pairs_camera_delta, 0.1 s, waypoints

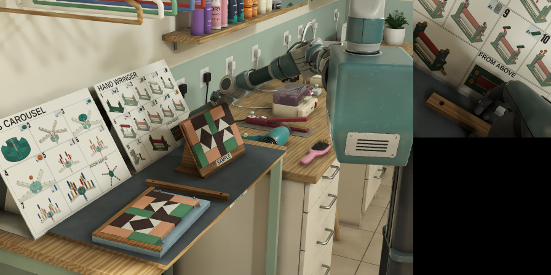R -31 3 2044, -10 97 22, -90 -18 41, 28, tips 16 25 124, 24 68 126, 6 68 125, -10 40 66, -21 39 60. Base. Camera 1609, 1 -94 -34

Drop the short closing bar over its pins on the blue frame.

position x=+0 y=+0 z=+0 rotation rx=-0.2 ry=-0.7 rz=-0.7 grip=-1 thumb thumb_x=+0 thumb_y=+0 thumb_z=+0 index index_x=+0 index_y=-2 index_z=+0 middle middle_x=+0 middle_y=+0 middle_z=+1 ring ring_x=+0 ring_y=+0 ring_z=+0 little little_x=+0 little_y=+0 little_z=-1 | base forward=+0 left=+0 turn_left=+0.0
